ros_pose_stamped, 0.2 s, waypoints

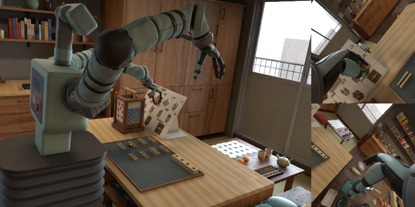R 380 -408 525, 0 0 -100, 100 0 0, 81, tips 13 -10 103, 18 89 104, 3 89 105. L 619 245 235, 2 -4 -100, -98 20 -2, 11, tips 11 -30 105, 19 -54 106, 3 -54 105. Base. Camera -251 -1069 664, 53 80 -27, 84 -53 8
right_pose: {position: {x: 0.3798, y: -0.4080, z: 0.5252}, orientation: {x: 0.708, y: 0.706, z: 0.002, w: 0.001}}
right_gripper: {position: 0.0806}
right_thumb: {thumb_x: 0.0126, thumb_y: -0.0103, thumb_z: 0.1033}
right_index: {index_x: 0.0178, index_y: 0.0890, index_z: 0.1043}
right_middle: {middle_x: 0.0034, middle_y: 0.0895, middle_z: 0.1053}
left_pose: {position: {x: 0.6193, y: 0.2450, z: 0.2352}, orientation: {x: 0.631, y: -0.775, z: 0.020, w: 0.007}}
left_gripper: {position: 0.0113}
left_thumb: {thumb_x: 0.0113, thumb_y: -0.0301, thumb_z: 0.1053}
left_index: {index_x: 0.0192, index_y: -0.0539, index_z: 0.1057}
left_middle: {middle_x: 0.0027, middle_y: -0.0540, middle_z: 0.1052}
base: {forward: 0.0000, left: 0.0000, turn_left: 0.000}

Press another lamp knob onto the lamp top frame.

right_pose: {position: {x: 0.3797, y: -0.4080, z: 0.5253}, orientation: {x: 0.708, y: 0.706, z: 0.002, w: 0.000}}
left_pose: {position: {x: 0.6205, y: 0.2986, z: 0.2505}, orientation: {x: 0.634, y: -0.773, z: 0.009, w: -0.005}}
left_gripper: {position: 0.0000}
left_thumb: {thumb_x: 0.0116, thumb_y: -0.0429, thumb_z: 0.1012}
left_index: {index_x: 0.0185, index_y: -0.0492, index_z: 0.1045}
left_middle: {middle_x: 0.0034, middle_y: -0.0468, middle_z: 0.1022}
base: {forward: -0.0002, left: 0.0000, turn_left: 0.000}
